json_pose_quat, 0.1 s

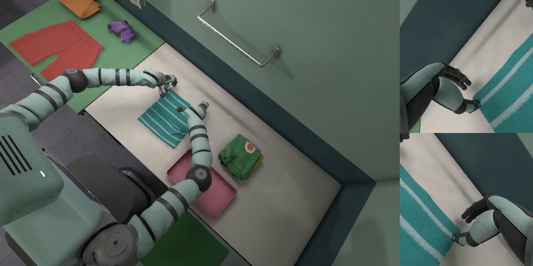R 662 -63 35, 0 0 -100, 99 12 0, 32, tips 13 17 104, 17 62 105, 3 62 105. L 659 143 36, 0 0 -100, -100 8 0, 32, tips 13 -17 104, 18 -62 105, 3 -62 105. Base. Camera 266 -272 1037, 29 13 -95, 65 -75 10
{"right": {"position": [0.662, -0.063, 0.035], "rotation": [0.001, -0.664, -0.748, 0.000], "gripper": 0.032, "thumb": [0.013, 0.017, 0.104], "index": [0.017, 0.062, 0.105], "middle": [0.003, 0.062, 0.105]}, "left": {"position": [0.659, 0.143, 0.036], "rotation": [0.001, 0.679, -0.734, 0.001], "gripper": 0.032, "thumb": [0.013, -0.017, 0.104], "index": [0.018, -0.062, 0.105], "middle": [0.003, -0.062, 0.105]}, "base": [0.000, 0.000, 0.000]}

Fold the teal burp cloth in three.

{"right": {"position": [0.662, -0.064, 0.029], "thumb": [0.013, 0.017, 0.105]}, "left": {"position": [0.660, 0.141, 0.030], "rotation": [0.002, 0.680, -0.734, 0.001], "thumb": [0.013, -0.016, 0.104], "middle": [0.004, -0.062, 0.105]}}
